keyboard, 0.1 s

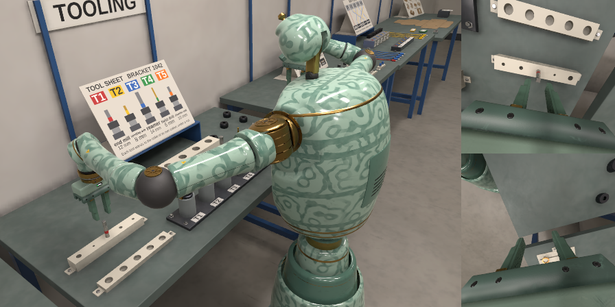R 266 533 1588, -1 100 0, -78 -1 63, 54. L -402 661 871, -1 100 0, -60 0 -80, 30. Base. Camera 1602, -2 48 88, 100 4 0

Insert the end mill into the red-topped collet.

L> f10
